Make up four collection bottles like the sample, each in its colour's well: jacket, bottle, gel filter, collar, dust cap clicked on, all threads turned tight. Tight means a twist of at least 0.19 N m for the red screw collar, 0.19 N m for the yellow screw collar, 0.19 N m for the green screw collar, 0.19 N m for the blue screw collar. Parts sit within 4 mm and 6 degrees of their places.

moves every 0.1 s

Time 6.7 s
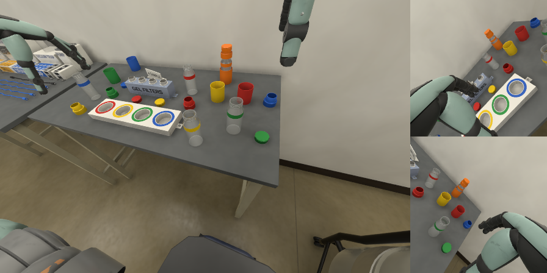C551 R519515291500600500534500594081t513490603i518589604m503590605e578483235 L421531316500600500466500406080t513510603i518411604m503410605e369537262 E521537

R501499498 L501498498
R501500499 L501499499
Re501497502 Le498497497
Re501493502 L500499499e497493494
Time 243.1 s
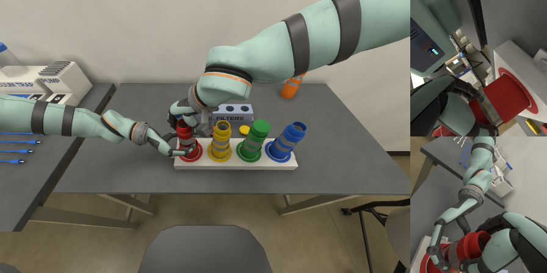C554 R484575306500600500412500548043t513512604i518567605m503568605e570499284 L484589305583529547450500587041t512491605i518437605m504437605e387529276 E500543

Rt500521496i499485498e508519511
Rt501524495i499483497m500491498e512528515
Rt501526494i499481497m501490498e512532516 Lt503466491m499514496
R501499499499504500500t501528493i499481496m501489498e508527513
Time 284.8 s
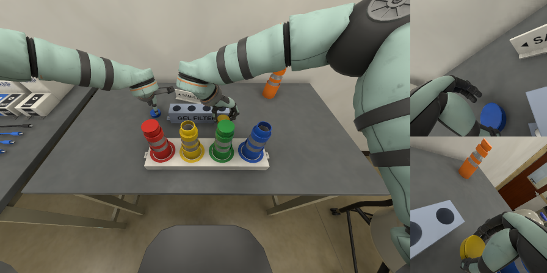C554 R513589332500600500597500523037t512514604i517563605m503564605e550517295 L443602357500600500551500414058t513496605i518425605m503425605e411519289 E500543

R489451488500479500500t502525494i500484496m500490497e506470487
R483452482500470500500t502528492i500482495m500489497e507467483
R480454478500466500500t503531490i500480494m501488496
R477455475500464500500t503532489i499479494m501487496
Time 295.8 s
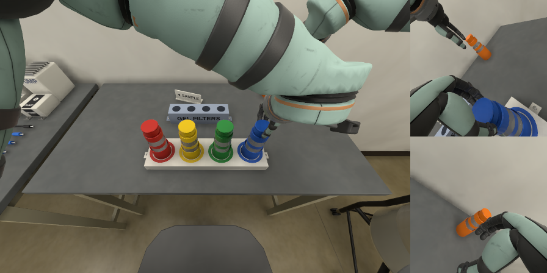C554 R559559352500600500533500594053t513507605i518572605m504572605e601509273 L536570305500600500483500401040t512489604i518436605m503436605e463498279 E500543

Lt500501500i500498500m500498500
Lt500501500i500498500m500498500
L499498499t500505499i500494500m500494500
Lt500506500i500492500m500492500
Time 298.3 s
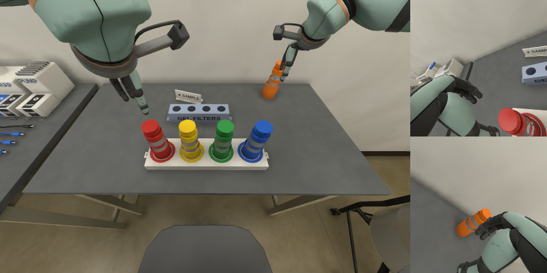C554 R560559352500600500533500594053t513507605i518572605m504572605e602509273 L458550304501600500573499432053t513494604i518428605m503428605e409486262 E500543

L448506498499481501500e468515493
L453506499500483501500e471517494
L466505499500488501500
L481502499500493501500
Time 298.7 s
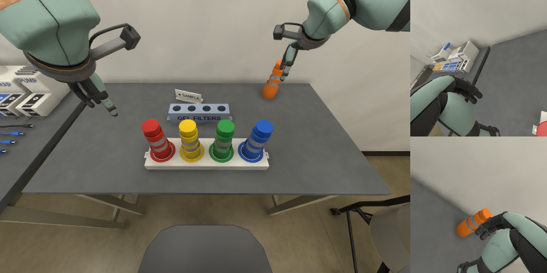C554 R560559352500600500533500594053t513507605i518572605m504572605e602509273 L442552303501600500585499448053t513494604i518428605m503428605e397492258 E500543

L492499499
L498499499500499501500
hold
hold
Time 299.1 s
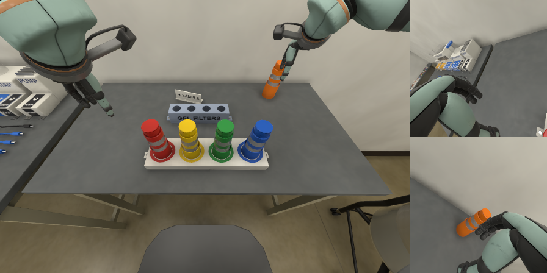C554 R560559352500600500533500594053t513507605i518572605m504572605e602509273 L440553304500600500587500450053t513494604i518428605m503428605e396492257 E500543

hold
hold
hold
hold
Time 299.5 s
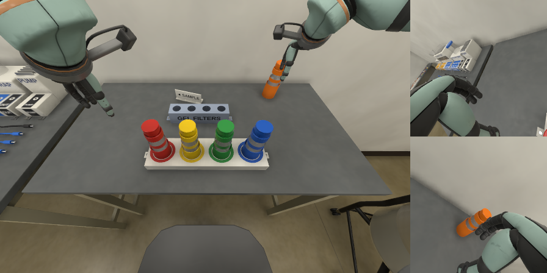C554 R560559352500600500533500594053t513507605i518572605m504572605e602509273 L440553304500600500587500450053t513494604i518428605m503428605e396492257 E500543

hold
hold
hold
hold
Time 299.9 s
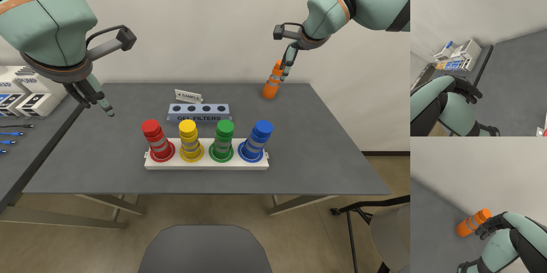C554 R560559352500600500533500594053t513507605i518572605m504572605e602509273 L440553304500600500587500450053t513494604i518428605m503428605e396492257 E500543

done
